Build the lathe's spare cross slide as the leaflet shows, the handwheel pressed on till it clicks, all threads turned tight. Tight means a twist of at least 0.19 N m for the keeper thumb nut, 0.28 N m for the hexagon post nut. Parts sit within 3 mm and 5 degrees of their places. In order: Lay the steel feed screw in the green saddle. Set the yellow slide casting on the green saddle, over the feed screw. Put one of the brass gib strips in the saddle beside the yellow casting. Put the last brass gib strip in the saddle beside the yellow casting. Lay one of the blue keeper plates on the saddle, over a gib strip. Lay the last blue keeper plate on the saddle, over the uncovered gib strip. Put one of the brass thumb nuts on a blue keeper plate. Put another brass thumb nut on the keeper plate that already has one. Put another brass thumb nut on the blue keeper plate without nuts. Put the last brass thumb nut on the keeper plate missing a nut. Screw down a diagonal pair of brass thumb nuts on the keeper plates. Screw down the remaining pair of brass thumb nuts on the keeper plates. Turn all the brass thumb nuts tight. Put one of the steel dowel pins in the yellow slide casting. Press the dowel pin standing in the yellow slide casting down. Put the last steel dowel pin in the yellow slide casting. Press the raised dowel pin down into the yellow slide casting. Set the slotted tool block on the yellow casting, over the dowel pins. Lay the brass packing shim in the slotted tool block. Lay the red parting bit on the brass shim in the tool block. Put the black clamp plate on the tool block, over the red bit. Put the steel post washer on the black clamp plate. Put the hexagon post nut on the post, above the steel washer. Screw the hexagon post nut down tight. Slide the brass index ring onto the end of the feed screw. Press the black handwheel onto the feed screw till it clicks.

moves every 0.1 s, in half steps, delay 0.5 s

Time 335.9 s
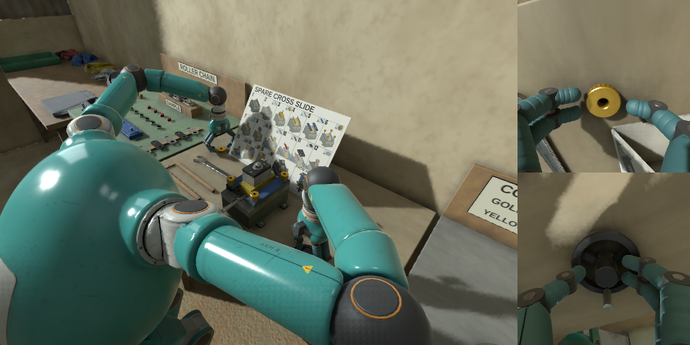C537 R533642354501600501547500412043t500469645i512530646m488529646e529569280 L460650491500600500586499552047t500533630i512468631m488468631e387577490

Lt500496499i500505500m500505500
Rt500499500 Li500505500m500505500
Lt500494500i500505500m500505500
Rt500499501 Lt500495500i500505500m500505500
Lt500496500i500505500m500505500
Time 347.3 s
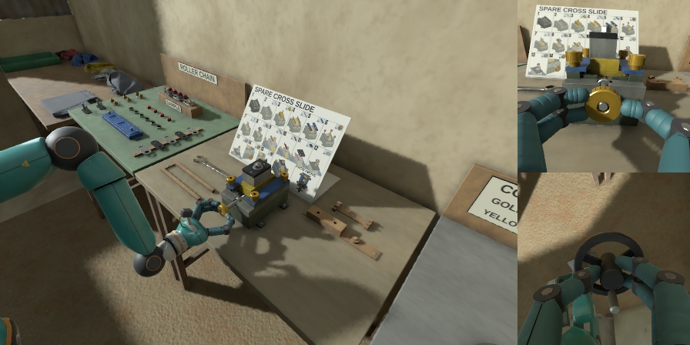C537 R484637265501600501547500412015t500490644i512521646m488523646e479568191 L476635386568500573573499432031t500525629i512477631m488477631e401575368

L507500507
L509498509
L509498509
L507500507
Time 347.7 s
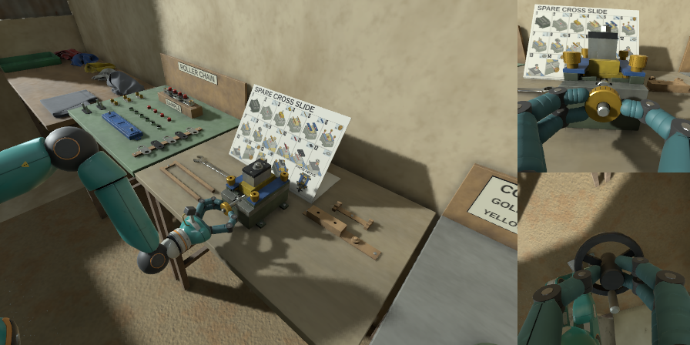C537 R484636265501600501547500412015t500490644i512521646m488523646e479568191 L477635387568500573573499432031t500525629i512477631m488477631e401575368

L507500507
L507498507e502498496
L506498508e504498495
Rt500530481i500467483 L507498507e502498496
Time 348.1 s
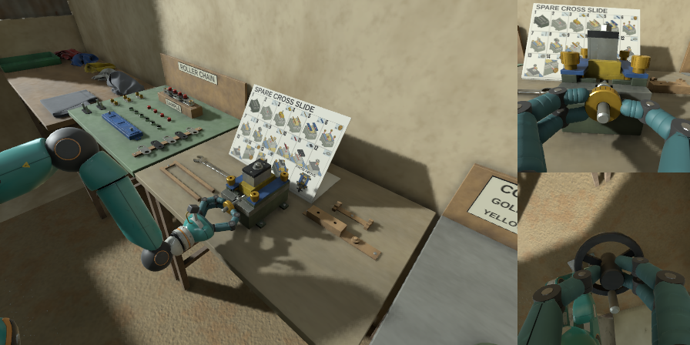C537 R484636265501600501547500412015t500490644i512521646m488523646e479568191 L479635389568500573573499432031t500525629i512477631m488477631e401575368

L507500507
L504498505
R500500500 L500500500
hold
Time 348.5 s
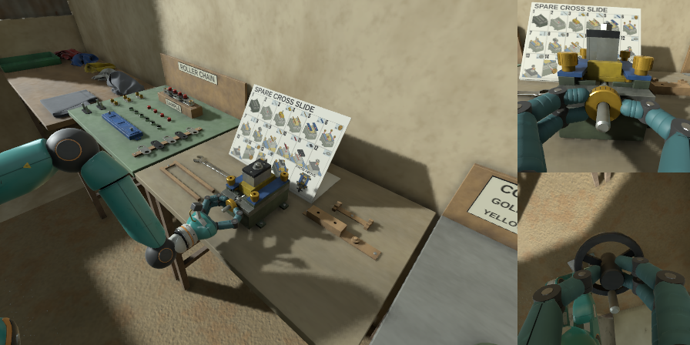C537 R484636265501600501547500412015t500490644i512521646m488523646e479568191 L481635391568500573573499432031t500525629i512477631m488477631e401576368

hold
hold
hold
R500498500
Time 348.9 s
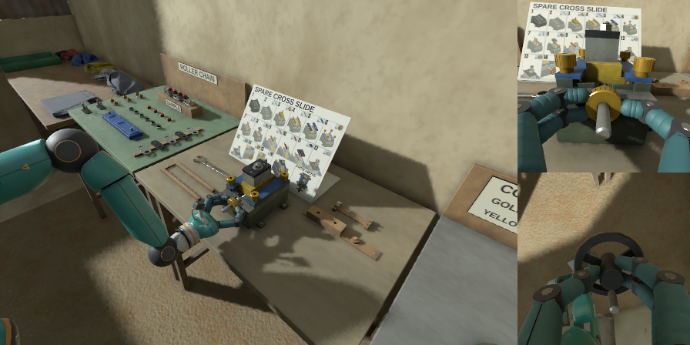C537 R484636265501600501547500412015t500489644i512521646m488523646e479568191 L482635392568500573573499432031t500525629i512477631m488477631e402575368

L498500501t500492497i500508496m500508497
Lt500498499i500502499m500502499
Lt500501500i500499500m500499500
Lt500503500i500497500m500497500
Lt500504500i500496500m500496500
Lt500505500i500494500m500494500
hold
Lt500502500m500497500
hold
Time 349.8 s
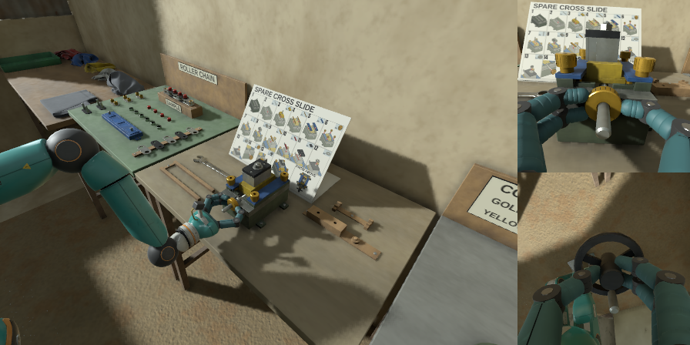C537 R484636265501600501547500412015t500489644i512521646m488523646e479568191 L482635392568500573573499432032t500526629i512476631m488476631e402575368

hold
Lt500499500
hold
hold
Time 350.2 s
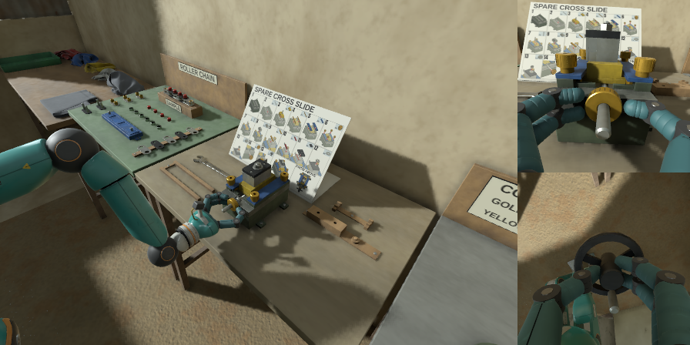C537 R484636265501600501547500412015t500489644i512521646m488523646e479568191 L482635392568500573573499432043t500531629i512471631m488471631e402575368

R513496528507498493500 L480500480
R525494558515496484500 L459496460500498500500
R534494584522494476500 L444478474498494501500
R537494599526492471500 L435460502497490502500
R531492608529490469500 L435458540494486505500
R524492611531492468500 L440470571491482504500e453454534
R517492616531492465500 L440486588491480504500
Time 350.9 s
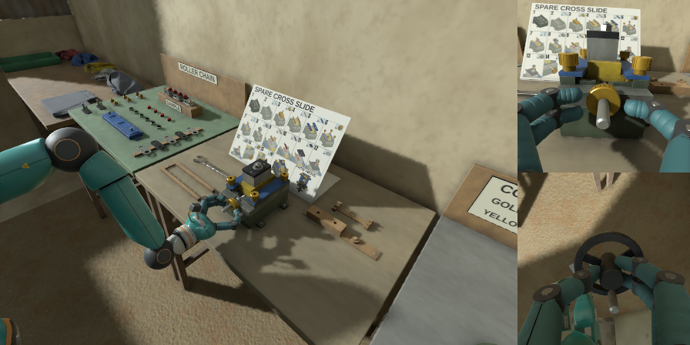C537 R485636268503600503547501412015t500489644i512521646m488523646e480569192 L480635390568500573573499432044t500531629i512470631m488470631e402575368

R510494616532492462500 L441502589492478506500
R499494614532492462500e540538590 L440510591490478507500
R490494616531492461500e539544602 L440508591490478507500
R482492615531494461500t500530482i500467483m500468484e530554617 L440508588492478506500
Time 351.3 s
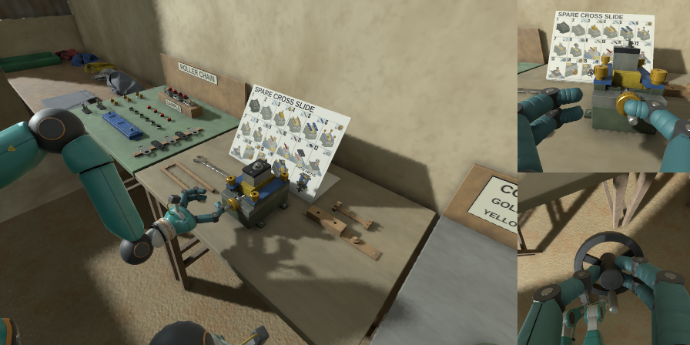C537 R493635292524594525554508416015t500489644i512521646m488523646e488572202 L465627392562504579579498438044t500531629i512470631m488470631e396566371

R473494609530494463500 L444508583491480504500
R474494580523496471500 L461508558494486505500e457510533
R479496552515498479500 L478500531497492502500e470510524
R484498536511498485500t500532480i500469484m500469486 L486502518498494501500e482504513
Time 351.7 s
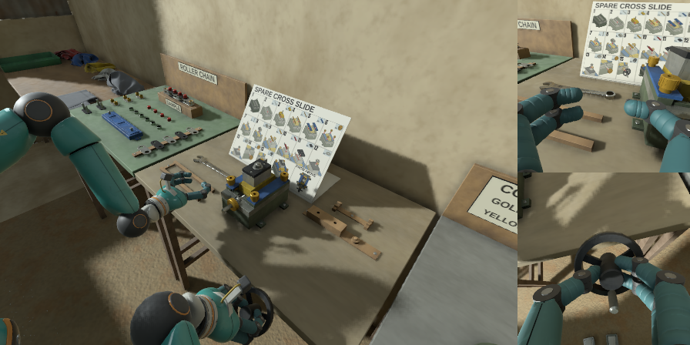C537 R495633318546576547562511422015t500489644i512521646m488523646e498580220 L451628412548513587588498452044t500531629i512470631m488470631e385561380

R483500535511498487500 L488502518498496501500
R481500536511498487500e495500548 L488502518498496501500
R480500537508498487500e488444565 L489500515500496500500
R481498531506498488500e476396576 L494500509500498500500
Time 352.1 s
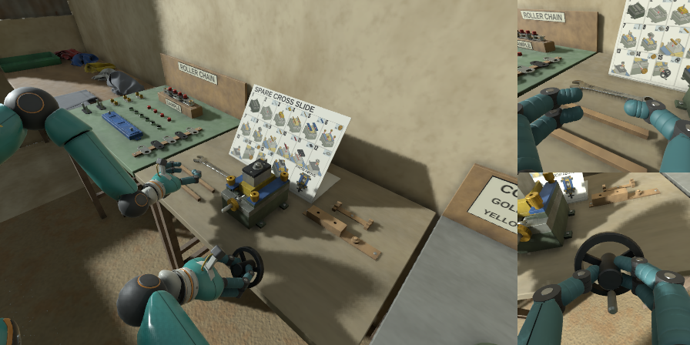C537 R490632339559552561567509427015t500488645i512520645m488522645e502591244 L440630427536519591593499463044t500531629i512470631m488470631e374561387

R486498525507500490500e468386575
R489498523506500491500e458406575 Le502500499
R488500521504500492500e458436565 L499502498
R486496522506500491500e461456558
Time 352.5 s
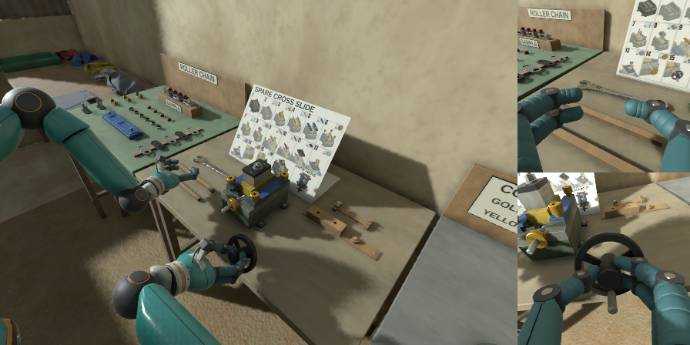C537 R486632346562543565569509428015t500488645i512520645m488522645e501595254 L438630431533521592594499466044t500531629i512470631m488470631e371562389

R485500523506500491500e461474558
R486498525506500491500e463480551
R477498534508500487500e454486563
R455506557514500478500e427508600
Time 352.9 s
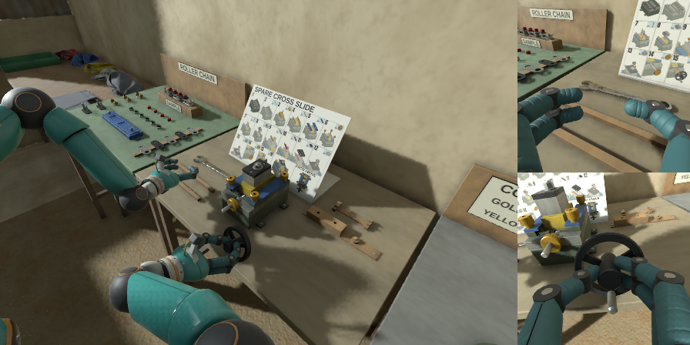C537 R483631353565532569571506430015t500488645i512520645m488522645e494574271 L437630432532521592594499467044t500531629i512470631m488470631e371562390

R439506576521500470500e405528618
R440522571518500474500e403540605
R456528549512500482500e421536575 L500502500
R476516522506500491500e454520536
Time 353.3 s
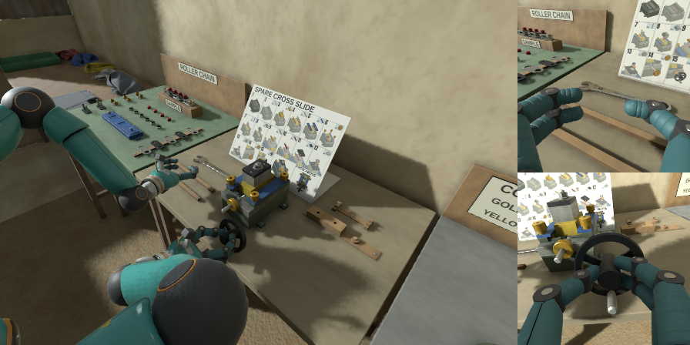C537 R479631359567524570571505430015t500488645i512520645m488522645e485566283 L437631432532521592594499467044t500531629i512470631m488470631e371562390

hold
hold
hold
hold
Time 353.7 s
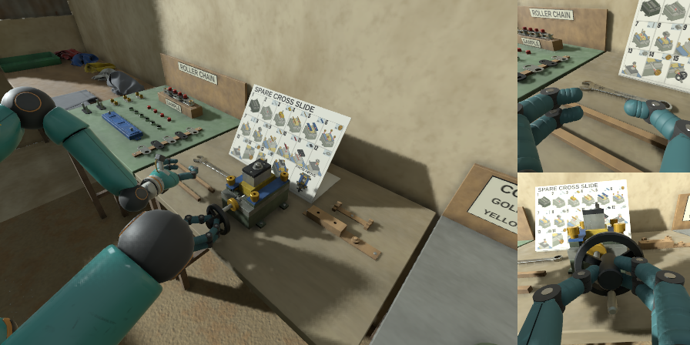C537 R467633374569502572572501431015t500488645i512520645m488522645e466571305 L437630432532521592594499467044t500531629i512470631m488470631e371562390

hold
R501498504501498502500
R503498508502496503500e494492502
R504498509502496503500e488490504
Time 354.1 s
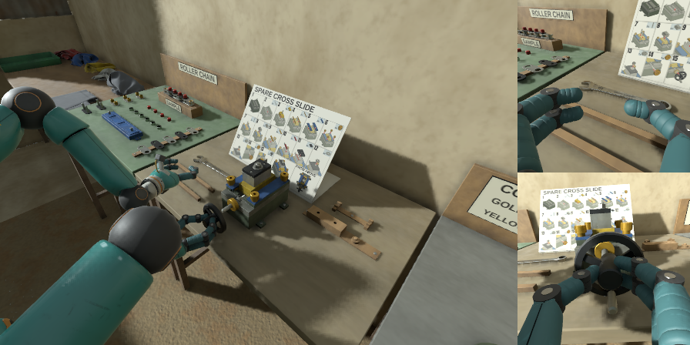C537 R465634375569499572572500431015t500488645i512520645m488522645e460574310 L437630432532521592594499467044t500531629i512470631m488470631e371562390

R503500510502496503500e488488504
R504500509502498503500e494494502
R506498508
R507500507
R509498509
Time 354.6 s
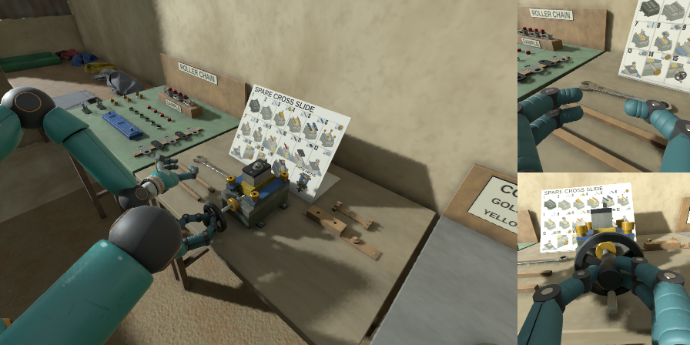C537 R466634376568499573573502432015t500488645i512520645m488522645e460573310 L437630432532521592594499467044t500531629i512470631m488470631e371562390

R509498509
R507498507
R507500507
R509500509
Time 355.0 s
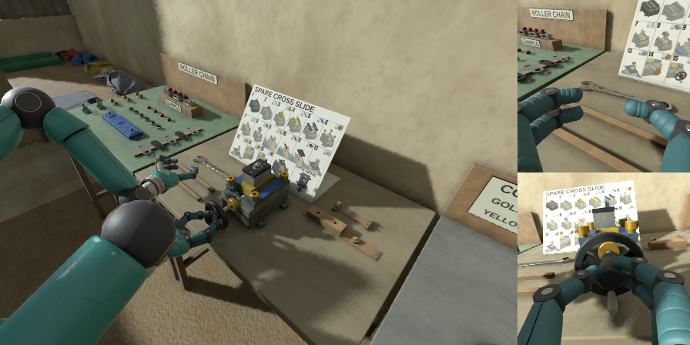C537 R467634378567500574574504433015t500488645i512520645m488522645e459571310 L437630432532521592594499467044t500531629i512470631m488470631e371562390

R509500509
R506498508
R506498508
R507498507
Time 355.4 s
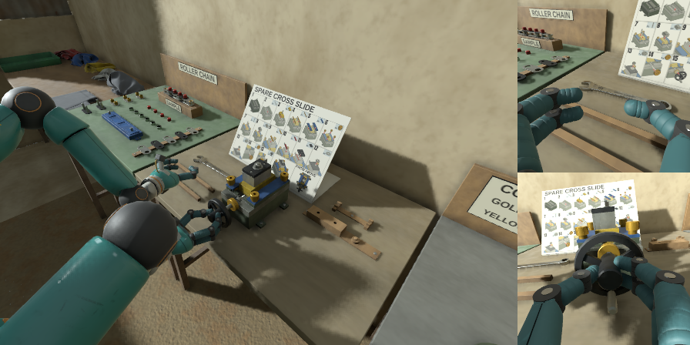C537 R468634380567500574574504433015t500488645i512520645m488522645e459572310 L437630432532521592594499467044t500531629i512470631m488470631e371562390

R507500507
R509500509
R507500510
R506498508
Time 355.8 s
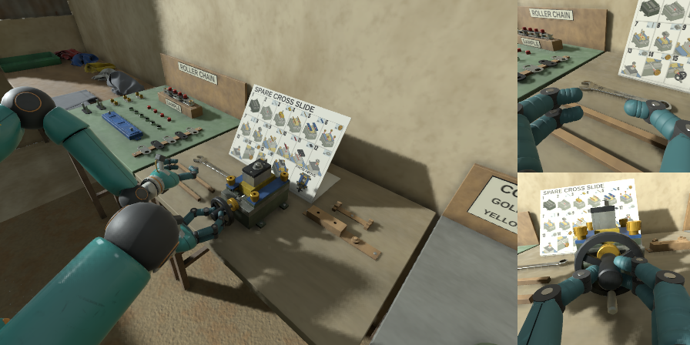C537 R470634382567500574574504433015t500488645i512520645m488522645e460572310 L437630432532521592594499467044t500531629i512470631m488470631e371562390

R505498506t500533479m500470487
hold
R500500500
hold
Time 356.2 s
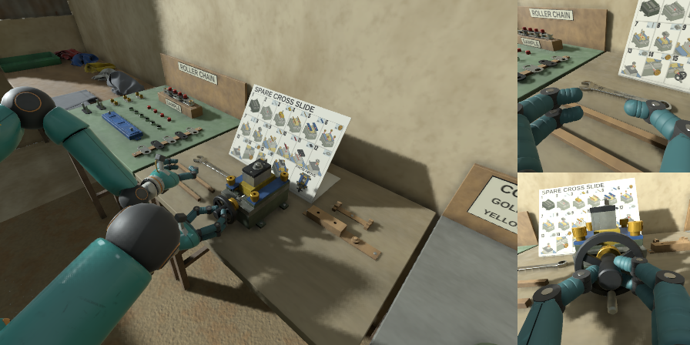C537 R472634384567500574574504433015t500488645i512520645m488522645e460572310 L437630432532521592594499467044t500531629i512470631m488470631e371562390

hold
hold
hold
hold
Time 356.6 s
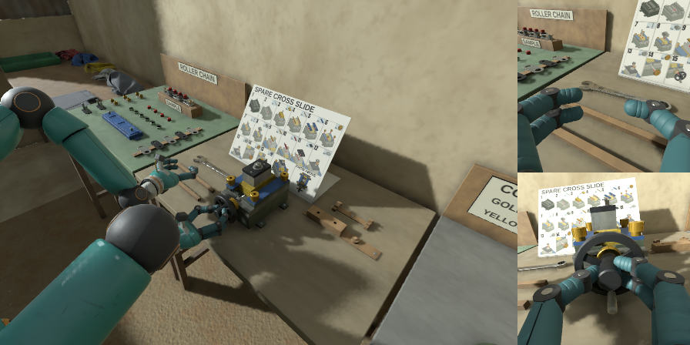C537 R472634384567500574574504433015t500488645i512520645m488522645e460573310 L437630432532521592594499467044t500531629i512470631m488470631e371562390

R504498505
R509498509
R511498512
R515498514
R517498517
R521498519t500535474i500471488m500471488
hold
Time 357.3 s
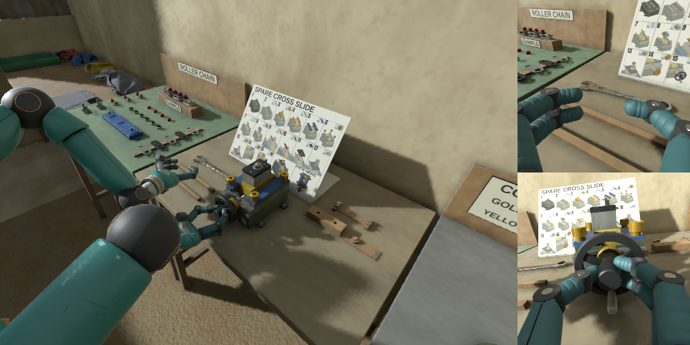C537 R472634384567500574574504433015t500488645i512520645m488522645e460573310 L437630432532521592594499467044t500531629i512470631m488470631e371562390

hold
hold
R515498514
R511498509
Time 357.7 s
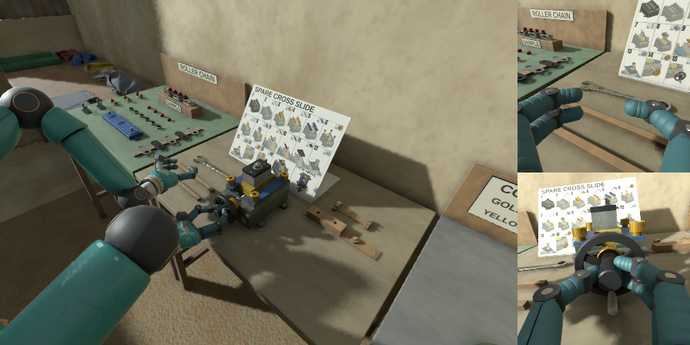C537 R472634384567500574574504433015t500489645i512520645m488522645e460573310 L436630431532520592594499467044t500531629i512470631m488470631e371562390

R506498505
R503498500
R499498498
R496498495
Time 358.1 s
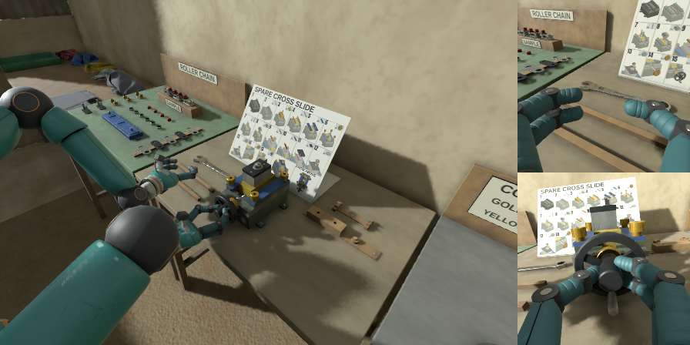C537 R473634385567500574574504433015t500489644i512520645m488522645e460573310 L436630431532520592594499467044t500531629i512470631m488470631e371562390

R495498496
hold
hold
R495498496
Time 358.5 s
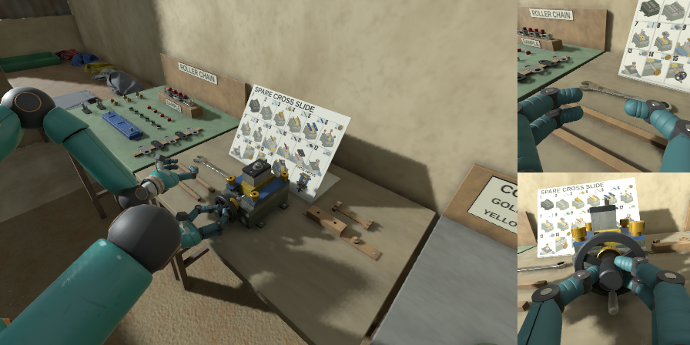C537 R473634384568500574574504433015t500489644i512521645m488523645e460573310 L437630432532521592594499467044t500531629i512470631m488470631e371562390

hold
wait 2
R497500500t500519490i500484495m500484495
R498500501t500501500i500499500m500499500
Rt500499500i500501500m500501500
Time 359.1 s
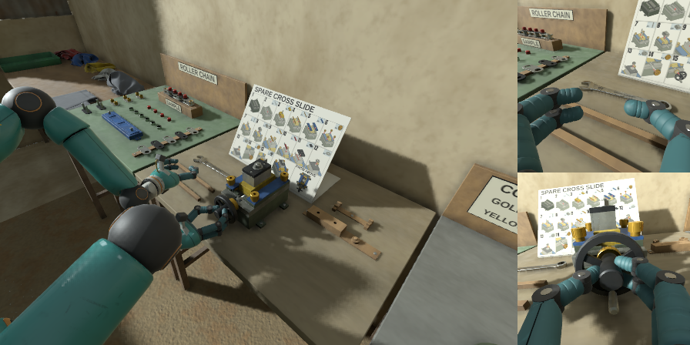C537 R472634384567500574574504433015t500489644i512521645m488523645e461573310 L437630432532521592594499467044t500531629i512470631m488470631e371562390

Rt500498500i500502500m500503500
Rt500497499i500503500m500503500
Rt500488500i500508500m500507500
Rt500485500i500508500m500508500
Rt500488501m500505500
Ri500503501m500500501
